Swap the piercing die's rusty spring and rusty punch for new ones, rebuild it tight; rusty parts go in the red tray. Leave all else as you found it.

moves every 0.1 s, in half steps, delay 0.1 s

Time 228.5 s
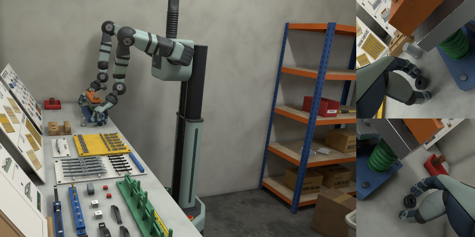C515 R371616701501600501409501459041t513512605i520566606m505566606r492534555e398498725 L412616617500600501576500565037t513484604i520435605m505435605r492466555e443506609

Rt499500500i500501500 Lt500503500i500499500m500498500r500500501
Rt500501500i500498500m500498500 Lt500500501i500502500m500501500
Rt500505500i500494500m500494500 Lt500497500i500504500m500504500
Li500505500m500504500
Rt500505500i500494500m500495500 Lt500495500i500505500m500504500
Rt500504500i500494500m500494500 Lt500496500i500504500m500504500
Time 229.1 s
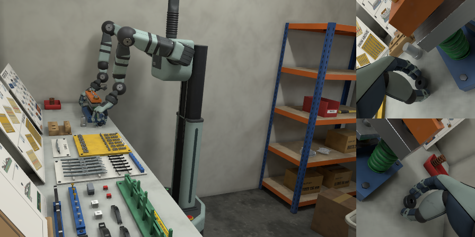C515 R371616701501600501409501459030t512517604i520559606m505560606r492534555e398498725 L412616617500600501576500565030t513481604i520440605m505439605r492466556e443506609

Rt500504500i500494500m500494500 Li500505500m500504500
Rt500504500i500494500m500494500 Lt500496500i500505500m500504500
Rt500501500i500498500m500499500 Lt500501500i500503500m500504500
Rt501505499i499497499m500498499 L503500501i500499500m500504500
Rt501511497i499495498m500496497r500500498 Lt500497499i500502499m501500500
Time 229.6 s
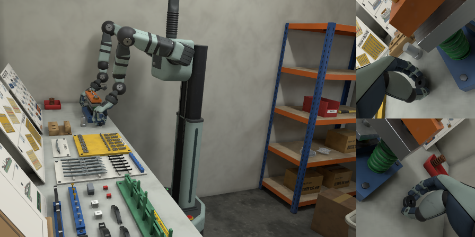C515 R371616701501600500409501459024t512519605i520555606m505555606r492534555e398498725 L412616617500600501576500565024t513481605i520444606m505444605r492466556e443506609

Rt501514497i499494498m500494497 Lt500491498i499504499m500500499r500500498
Rt501513497i499494498r500500497 Lt501490498i499505499m500501499
R502496499t501513497i499493498m500494498 L502496499t501490498m500503499r500500497
R502478499r500500498 L502478499i499505499
R504454499r500500498 L503454501i499506499m500504499r500500498
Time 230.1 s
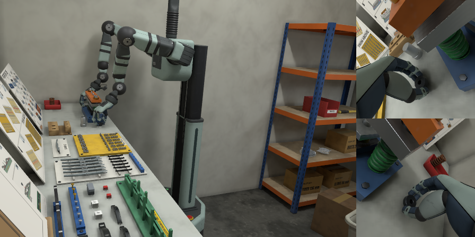C515 R370614701501600500409501459021t513521604i520554605m505554605r492534552e399497726 L412614617500600501576500565022t513478604i520444605m505443605r492466553e444505609

R507426495 L501424504r500500498
R508404493r500500498 L499402509r500500498
R511396485 L496394517
R517400476500496500500r500500498 L489396528r500500498
R519416467500476500500 L479408545500498500500e526444529
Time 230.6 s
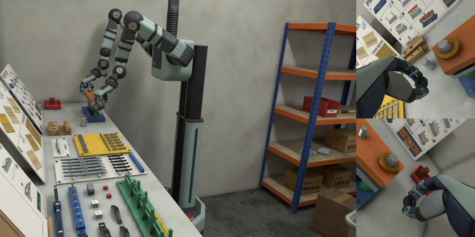C515 R372593698500600500409500458021t513521604i520554605m505554605r492534550e408480727 L410592620500600500576500565022t513478604i520444606m505444605r492466551e450489610

R522436457500454500500 L471424563500496500500
R530454439500436500500r500501499 L460450580500494500500r500499498
R540466425500424500500 L455474588500494500500
R537480430500420500500 L460494584t502490498
R529488446500418500500 L466502569502498499500t502489498i499507498m500504499r500499499
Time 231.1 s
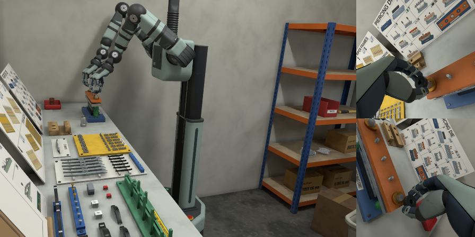C515 R380579683500600500443500418021t513521604i520554605m505554605r492535548e416470731 L401578639500600500573500568022t513478604i520444606m505444605r492465548e452480624

R519494465500416500500t500513497r499501499 L480510542t502488497m500505498
R513498478500414500500 L493516520
R509498486500414500500 Lt501488497r500499499
R508498488500414500500
R508498488500414500500
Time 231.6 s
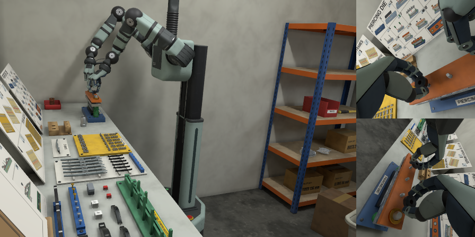C515 R383578676500600500519500402021t512521604i520554605m505554605r491536547e411476731 L396581647500600501573499569021t513478604i520445606m505444605r492464547e447484634

R511500489502414499500 L504500499
R509500490502416499500
R509500490500416500500
R508500493500418500500
R508500493502422499500
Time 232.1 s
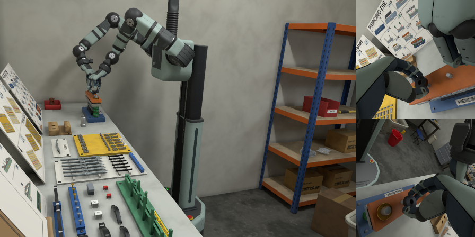C515 R384578673500600500584500445021t512521604i520554605m505554605r491536547e405486720 L396581647500600501573499569021t513478604i520445606m505444605r492464546e447484634

R510502492502440499500
R509504490500460500500
R508512493500480500500
R507518495
R505512496
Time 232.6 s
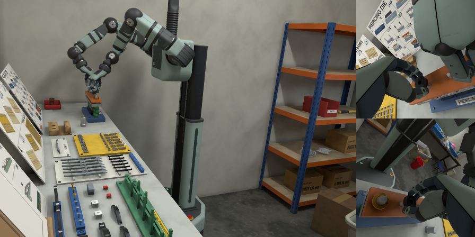C515 R386580671500600500599500483021t512521604i520554605m505554605r491536547e404494711 L396581647500600501573499569021t513478604i520445606m505444605r492464546e447484634

R504504499500500500500t502513496
hold
hold
hold
hold
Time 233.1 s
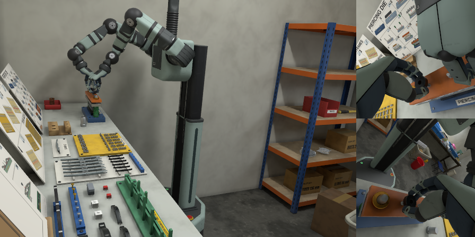C515 R386582671501600500599500483021t513521604i520554605m505554605r491536547e404495710 L396581647500600501573499569021t513478604i520445606m505444605r492464546e447484634

R504498500
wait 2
R504498500
R504502500 L504502499
R504504500 L504508499
R505506502 L502510499
R503508503 L502510499
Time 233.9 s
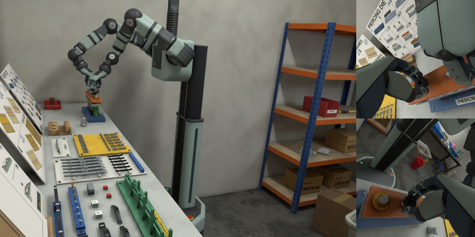C515 R386582671500600500599500483021t513521604i520554605m505554605r491536547e404495710 L397582647500600501573499569021t513478604i520445606m505444605r492464546e447485634

R503508501 L503510501
R504508499 L504510500
R504506499 L504508499
Lt501489497m499503499
R504502500 Lt501488497m499504499
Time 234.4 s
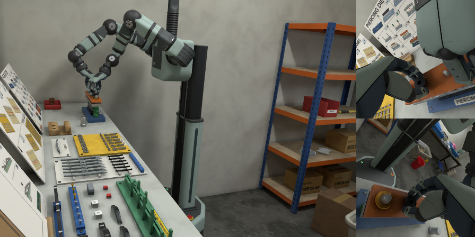C515 R386584671500600500599500483021t513520604i520554605m505554605r491536547e403496709 L397584647500600501573499569021t513478604i520445605m505444604r492464546e446486634

R502498499 L502498499
hold
hold
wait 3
R504500500500522500500 L502500499500522500500
R504500499500562500500 L502502499498562501500
